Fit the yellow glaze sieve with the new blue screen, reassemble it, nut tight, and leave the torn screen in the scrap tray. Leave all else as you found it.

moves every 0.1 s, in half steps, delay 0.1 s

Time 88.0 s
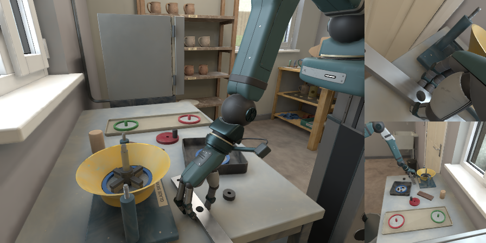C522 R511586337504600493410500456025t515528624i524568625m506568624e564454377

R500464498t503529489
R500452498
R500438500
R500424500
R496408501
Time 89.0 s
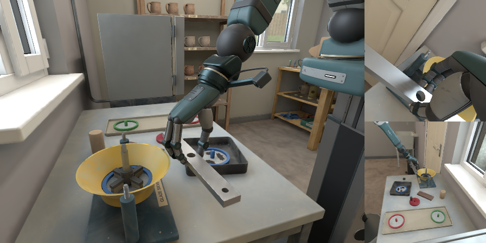C522 R504549338503600492409500460024t515528624i523567625m507567625e575430386

R409452522500510500500
R403466523500512500500
R407482522500510500500
R416494520500508502500
R432502518500506502500
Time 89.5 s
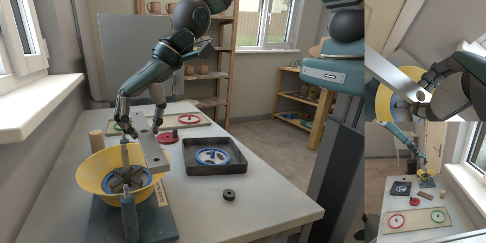C522 R480540343503600492405501468024t515528624i523567625m507567625e570434390

R448506515500506502500
R465510510
R479512507
R491508504
hold
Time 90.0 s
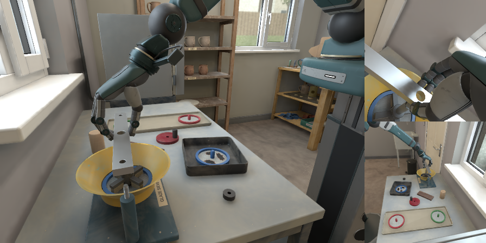C522 R469543346503600492404500471024t515528624i523567625m507567625e563443390

hold
hold
hold
R502504501498502500500
R504512501
R502516501
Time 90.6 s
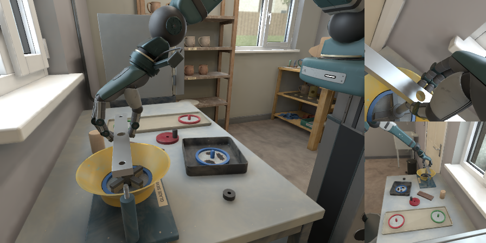C522 R469543346502600492404500472024t515528624i523567625m507567625e563443390

R500518500
R500520500
R500520502
R500518502
R500516500
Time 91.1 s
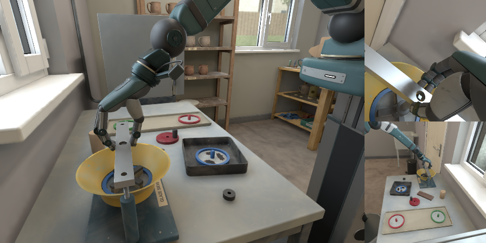C522 R469549346502600492404500472024t515528624i523567625m507567625e562446390

R500514500
R500514500
R500512500t502529489
R500510500
R502506500
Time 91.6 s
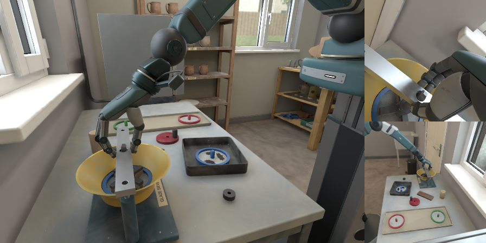C522 R469553346502600492404500472024t515528624i523567625m507567625e560449389

hold
hold
hold
R500506502
R500514502
R500516500
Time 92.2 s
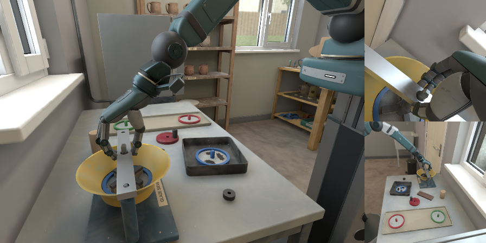C522 R469555346502600492404500472024t515528624i523567625m507567625e560449389

R500512500
R500506500
hold
hold
Rt501523493i499489497m499488496
Rt500508498i500496499m500496499
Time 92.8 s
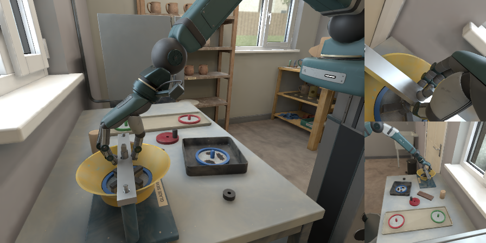C522 R469557346502600492404500472024t515528624i523567625m507567625e559451389

Rt500499500i500501500m500501500
R500494500t500497500i500503500m500503500
R500486500t500496500i500505500m500505500
R502476500t500491500i500509500m500509500
R504460501i500506500m500505500
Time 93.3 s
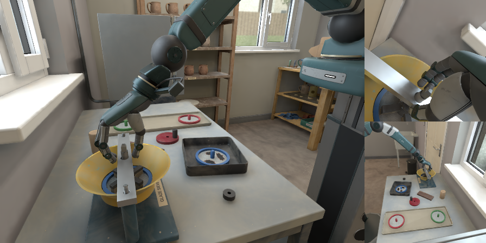C522 R469555346502600492404500472033t515523624i524572625m507572625e560450389

R508446500t500495500i500502500
R523440501502498500500t500499500
R539446501502496500500
R556464501502494501500
R570486502504490501500
